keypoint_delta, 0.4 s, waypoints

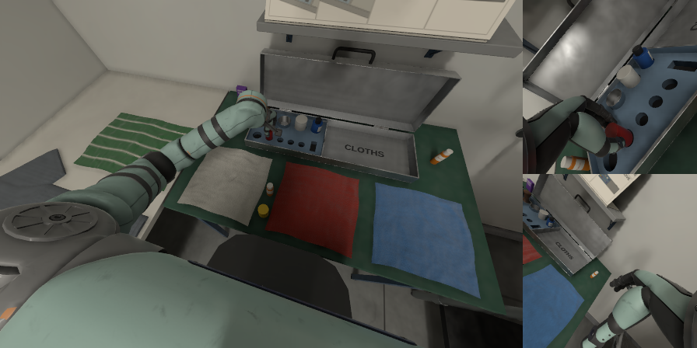R 507 219 23, 0 100 0, 29 0 96, 81, tips 13 -10 103, 18 89 104, 3 90 105. L 10 481 434, 0 100 2, -39 2 -92, 21, tips 13 -23 104, 18 -55 105, 4 -56 106. Base. Head 17 54. Camera 543, -4 88 47, 100 4 0

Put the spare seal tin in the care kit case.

R500500500500500500500500500 L500510501506501513495501485t500490497i499507498m500505498 B500500500 E499500
